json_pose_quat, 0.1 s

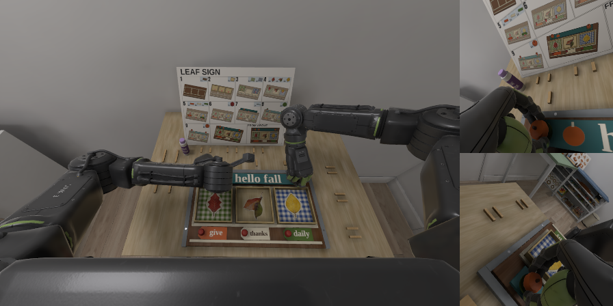R 370 -232 846, -1 1 -100, -96 -27 1, 25, tips 15 25 124, 24 65 125, 6 65 125, -10 40 65, -21 39 58. L 377 67 847, 2 1 -100, -86 -50 -2, 25, tips 15 -26 124, 24 -64 126, 6 -67 125, -10 -40 65, -22 -39 59. Base. Head 0 56. Camera 95 -1 1404, 56 0 -83, 0 -100 0
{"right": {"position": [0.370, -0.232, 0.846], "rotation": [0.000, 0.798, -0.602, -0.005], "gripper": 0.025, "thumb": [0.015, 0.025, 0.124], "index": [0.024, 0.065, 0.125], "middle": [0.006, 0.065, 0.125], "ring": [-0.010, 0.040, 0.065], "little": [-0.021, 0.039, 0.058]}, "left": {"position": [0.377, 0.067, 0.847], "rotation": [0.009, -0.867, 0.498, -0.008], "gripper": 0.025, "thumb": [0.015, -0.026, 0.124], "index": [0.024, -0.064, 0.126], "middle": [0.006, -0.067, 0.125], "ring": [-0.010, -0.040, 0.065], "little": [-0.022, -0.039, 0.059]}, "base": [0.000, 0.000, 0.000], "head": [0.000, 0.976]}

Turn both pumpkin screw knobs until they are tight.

{"right": {"rotation": [0.003, 0.766, -0.643, -0.003], "gripper": 0.009, "thumb": [0.017, 0.044, 0.118], "index": [0.023, 0.056, 0.122], "middle": [0.005, 0.056, 0.121], "ring": [-0.010, 0.040, 0.062], "little": [-0.020, 0.040, 0.055]}, "left": {"position": [0.376, 0.067, 0.847], "rotation": [0.009, -0.842, 0.539, -0.008], "gripper": 0.009, "thumb": [0.016, -0.041, 0.121], "index": [0.022, -0.057, 0.124], "middle": [0.006, -0.060, 0.123], "ring": [-0.010, -0.040, 0.063], "little": [-0.021, -0.039, 0.056]}, "head": [0.002, 0.977]}
